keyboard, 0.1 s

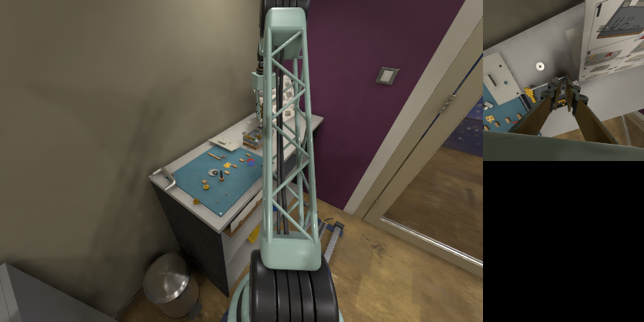R 121 496 1055, -1 100 -2, 92 2 38, 15. Head -53 39. Camera 618, 0 63 77, 100 0 0

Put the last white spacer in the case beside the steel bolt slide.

> f3 x5
